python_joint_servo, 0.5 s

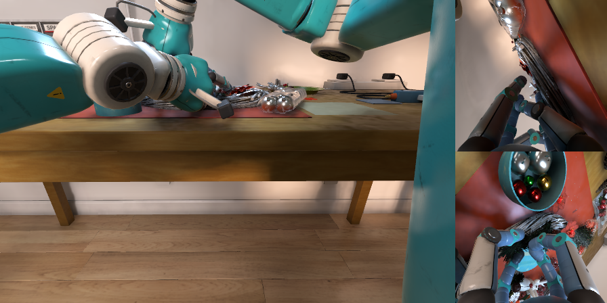R joints 67 66 -37 122 -117 93 -75, 532 -268 49, 53 1 -85, 62 -69 38, 13, tips 0 -21 121, 5 0 114, 0 5 114, -23 0 122. L joints 80 -6 -62 72 -152 24 -127, 439 -335 38, 27 -94 -20, -42 7 -90, 0, tips 0 -21 111, 18 0 131, 0 -25 131, -19 0 131. Torso joints 203. Camera 144 -66 74, 65 -66 -38, -71 -70 0
right.servo_j([1.172, 1.159, -0.648, 2.122, -2.046, 1.621, -1.309])
right.gripper.move(0.013)
right.move_thumb(0.000, -0.021, 0.121)
right.move_index(0.005, 0.000, 0.114)
right.move_middle(0.000, 0.005, 0.114)
right.move_ring(-0.023, 0.000, 0.122)
left.servo_j([1.389, -0.098, -1.081, 1.260, -2.650, 0.417, -2.208])
left.gripper.move(0.000)
left.move_thumb(0.000, -0.021, 0.111)
left.move_index(0.018, 0.000, 0.131)
left.move_middle(0.000, -0.025, 0.131)
left.move_ring(-0.019, 0.000, 0.131)
torso.move(0.203)

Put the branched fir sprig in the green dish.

right.servo_j([1.192, 1.171, -0.627, 2.122, -2.015, 1.626, -1.316])
right.gripper.move(0.000)
right.move_thumb(-0.001, 0.007, 0.103)
right.move_index(-0.014, 0.000, 0.099)
right.move_middle(0.000, -0.015, 0.098)
right.move_ring(0.018, 0.003, 0.089)
left.servo_j([1.375, -0.106, -1.090, 1.242, -2.644, 0.413, -2.203])
left.move_thumb(0.000, -0.023, 0.109)
left.move_middle(0.000, -0.022, 0.130)
left.move_ring(-0.035, 0.000, 0.132)
